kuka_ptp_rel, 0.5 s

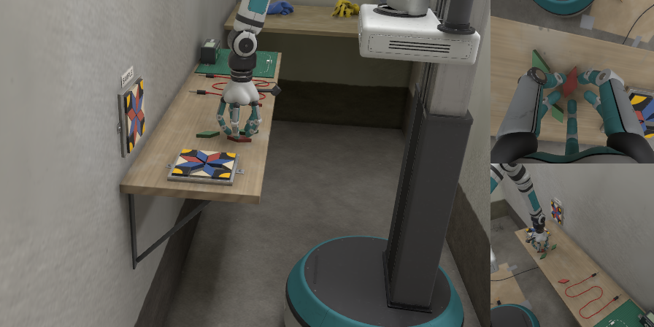R joints -24 49 114 0 16 -27, 470 183 35, 0 0 -100, 64 77 0, 42, tips 0 -29 146, 27 -9 146, 17 24 147, -17 23 147, -28 -9 146. Torso joints 797. Base. Camera 238 1623 645, 13 -89 -44, -99 -16 4

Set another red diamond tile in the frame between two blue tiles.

PTP_REL {A1 0.00, A2 2.23, A3 -1.15, A4 0.03, A5 -1.09, A6 -0.02}
GRIP(42.2)
